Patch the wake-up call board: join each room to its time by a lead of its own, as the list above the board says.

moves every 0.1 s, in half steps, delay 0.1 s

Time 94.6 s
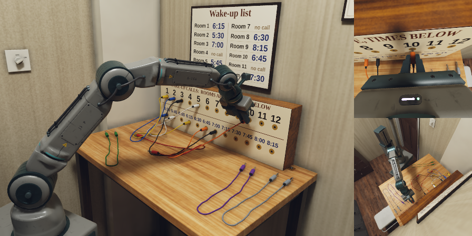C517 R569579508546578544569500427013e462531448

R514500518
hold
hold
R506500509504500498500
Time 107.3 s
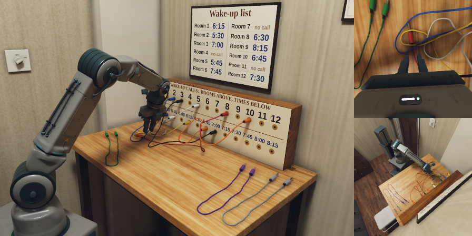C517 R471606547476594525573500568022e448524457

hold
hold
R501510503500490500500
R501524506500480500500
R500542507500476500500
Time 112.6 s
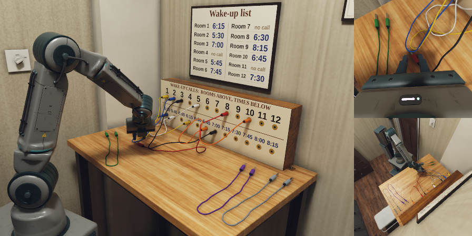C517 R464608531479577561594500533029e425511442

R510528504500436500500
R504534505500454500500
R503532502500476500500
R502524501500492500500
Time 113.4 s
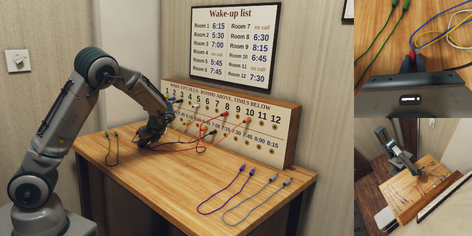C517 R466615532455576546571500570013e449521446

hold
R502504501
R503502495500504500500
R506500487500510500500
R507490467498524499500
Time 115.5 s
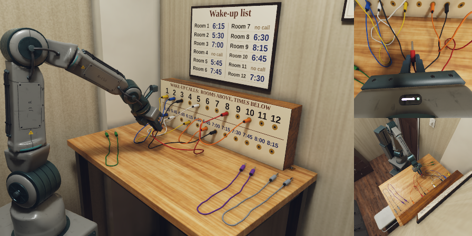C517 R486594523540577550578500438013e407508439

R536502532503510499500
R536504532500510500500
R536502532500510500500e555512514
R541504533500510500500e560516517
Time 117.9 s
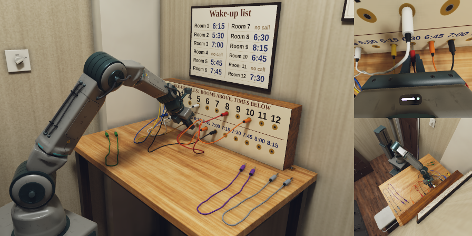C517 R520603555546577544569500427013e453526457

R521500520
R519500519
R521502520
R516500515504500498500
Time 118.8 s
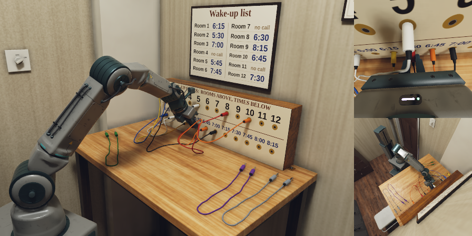C517 R524603558547576545569500427013e456529459

R502500501
hold
hold
R500500500
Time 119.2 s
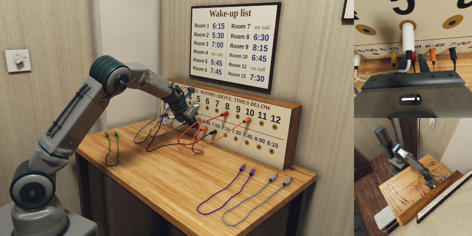C517 R524602558547576545569501427029e456529459

R494494494
R487484487
R473466476e479476470
R460450463
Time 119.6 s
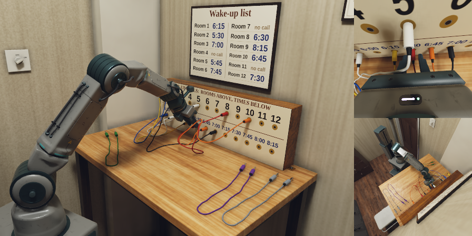C517 R522600556547576545569500427029e454527458

R452436453
R445432452
R442432449
R440436453499498502500
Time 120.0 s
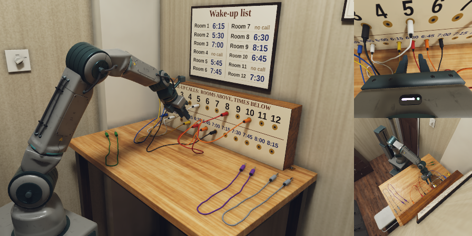C517 R512587546547576545569500427029e444519448

R430452468500490500500
R420472485500480500500
R404500510500466500500
R389522530499456502500e481494478
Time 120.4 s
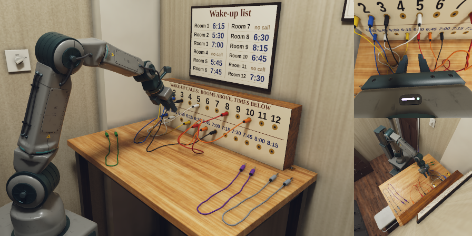C517 R496578541542576549576500435029e428512440

R382538541497450501500e506502483
R379542547500448500500e526506485
R376544550500446500500e544512490
R376544547500446500500
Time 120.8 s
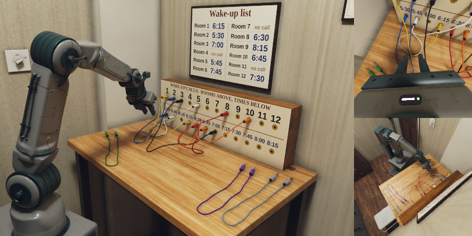C517 R471586549522576561594500466029e427511437

R376544547499446502500
R377546545499446502500
R390548540500448500500
R408550534502454501500
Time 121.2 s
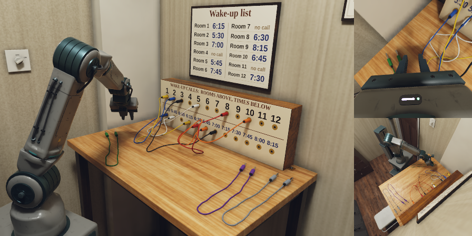C517 R445596558498577564600500504029e439516439

R438546523501464503500
R465538514499474502500
R486522503500486500500
R496510500
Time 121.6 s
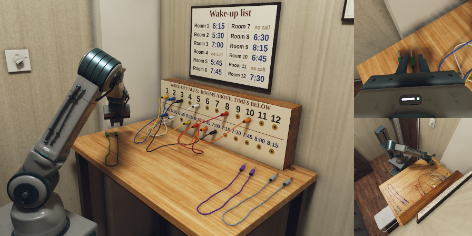C517 R433604563482577562596500528029e452523446

R501504498
R502502501500500500500
hold
R500498500
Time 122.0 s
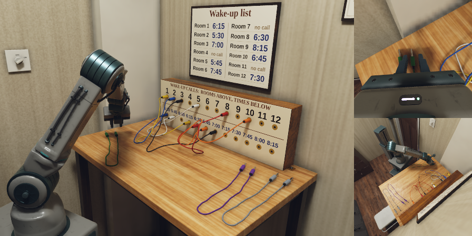C517 R433605563481576562596500529029e453524446

R500500500
R498510499500498500500
R498524499500496500500
R498540499500494500500
R497550498500494500500
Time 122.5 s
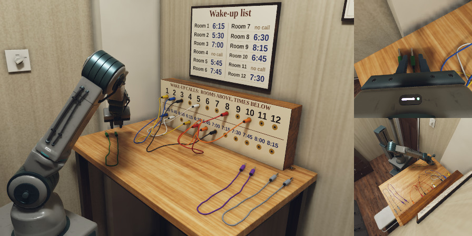C517 R433607562480576561595500530029e454525447

R498542499
R500526500
R500512500
R501504498500500500471
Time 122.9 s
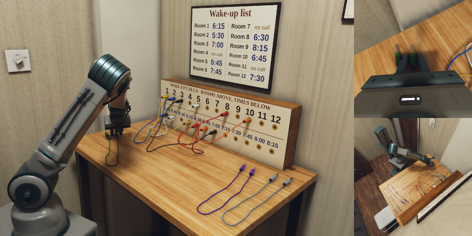C517 R433616562479576561594500533029e457527450

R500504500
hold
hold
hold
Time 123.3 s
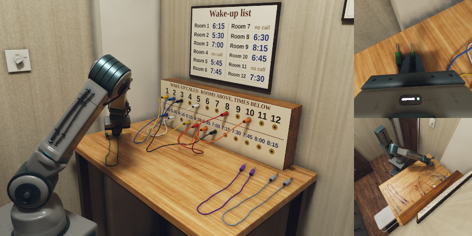C517 R432616562478576561594500533013e457528450

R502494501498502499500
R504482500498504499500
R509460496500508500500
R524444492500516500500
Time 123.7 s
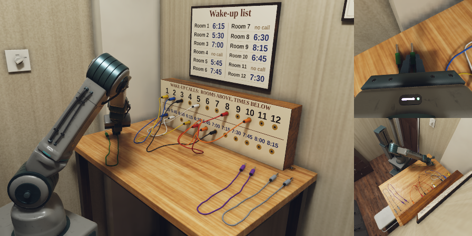C517 R433613562480577561595500531013e456527450

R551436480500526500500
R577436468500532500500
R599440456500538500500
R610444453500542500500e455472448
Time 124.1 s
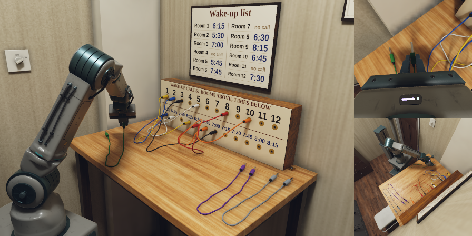C517 R446600557492577564599500512006e448520441

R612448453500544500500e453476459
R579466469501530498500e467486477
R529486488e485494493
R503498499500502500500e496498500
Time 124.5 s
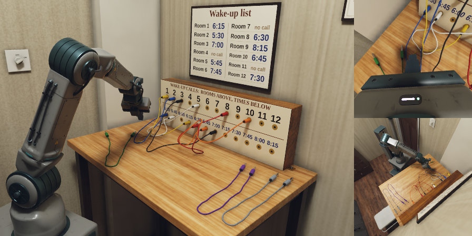C517 R464591549509576564599500487000e440516432

hold
hold
R493504507500500500529
R485510516
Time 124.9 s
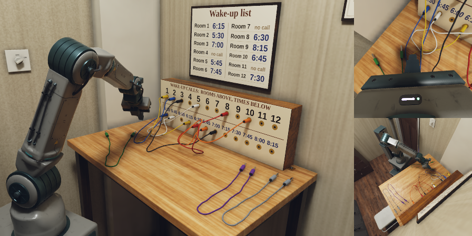C517 R464591549509576564599500486000e439515432

R468522532
R456532543
R454540547
R460544541
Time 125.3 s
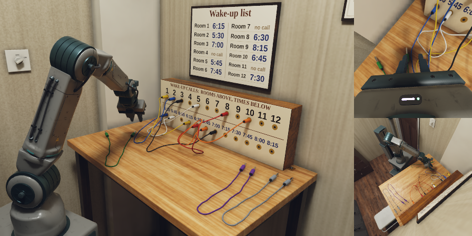C517 R457597557509577564599500486029e437515439

R473540528
R485532516
R495518504
R497508501
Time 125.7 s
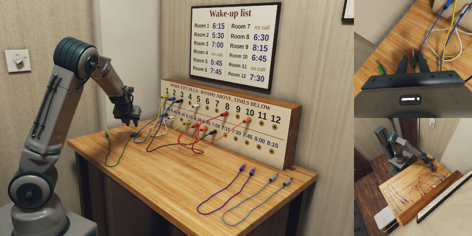C517 R452604562509577564599500486029e436515448

R500502500
hold
hold
hold
R501512498494498501491
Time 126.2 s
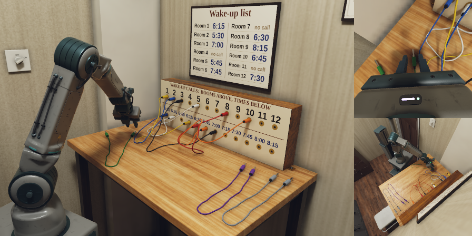C517 R452605562509577564599500486029e436516449

R499524497490498501500
R500540500487500501500
R497546501487500501500
R500540500
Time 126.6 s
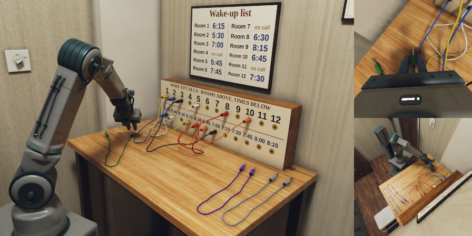C517 R452610562508580559599500487020e437517452

R501524498497500501500
R498510499
R500504500500500500480
hold
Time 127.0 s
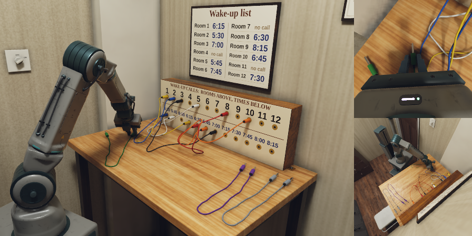C517 R452615562507582556599500487020e439518456

hold
hold
R498500499
R499492497
R500480493499502502500
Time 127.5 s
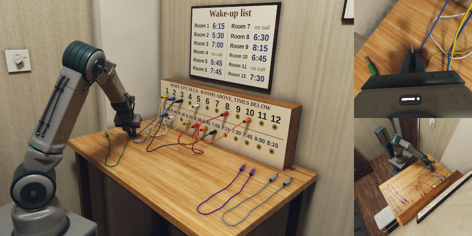C517 R452615561507582557599500487013e438518455

R503458483
R508438476500506500500
R521422466500512500500
R534416457500516500500
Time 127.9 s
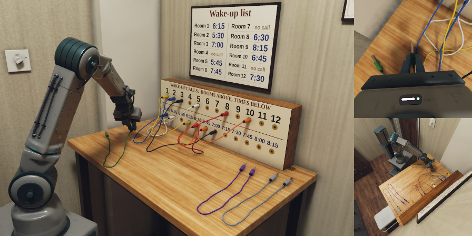C517 R453605558509582556599500484013e436516450

R555414447500522500500e453478447
R570418445500526500500e448482458
R586426446500530500500e453486473
R597436447500532500500e468492487
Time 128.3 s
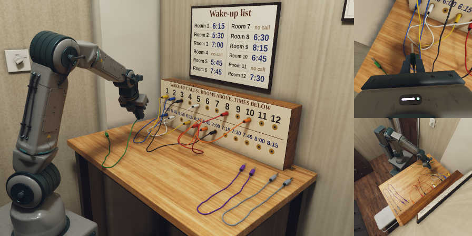C517 R466588547518582554595500467013e425511439

R607446449500536500500e493498493
R614456454500536500500
R618462459500536500500
R619470464500534500500
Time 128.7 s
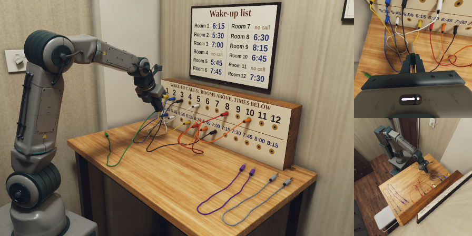C517 R489577537531582547583501445013e423510437

R618484477498530499500
R615500494498524499500
R604516516500518500500
R588524529501510498500
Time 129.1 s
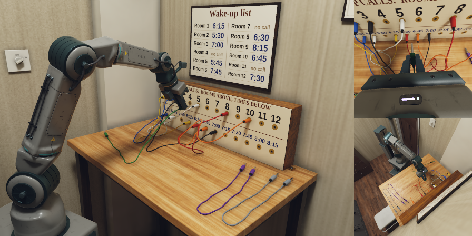C517 R513574534539583540571500429013e436514439

R561524534
R539518529501502498500
R519508519
R508504510
